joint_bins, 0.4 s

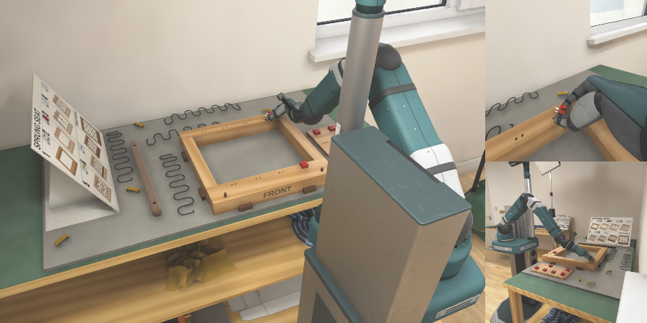R joints -89 46 95 -22 64, 40 725 71, -53 58 -62, 74 68 0, 8, tips 16 30 124, 16 62 125, 6 44 70. Torso joints 569. Base. Camera -521 -402 830, 30 74 -61, 92 -38 -1

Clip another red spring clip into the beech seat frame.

128 126 128 129 128 0 129 134 126 129 122 126 128 128 126 128 128 128 128
